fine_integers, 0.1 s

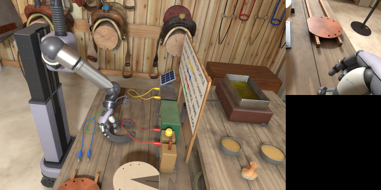R 425 -457 107, 42 -21 -88, -69 -71 -16, 16, tips 13 20 105, 13 59 105, 6 37 62, -9 33 55. Base. Camera 563 -1122 759, -1 84 -54, 100 6 7
42505,-45675,10675,27796,-11913,7512,1568,1251,1963,10471,1296,5873,10501,553,3708,6185,-860,3343,5541,0,0,0

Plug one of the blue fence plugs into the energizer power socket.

38422,-45918,10189,25965,-14447,6338,1589,1257,1965,10475,1291,5833,10501,549,3724,6150,-861,3343,5530,1,5,5
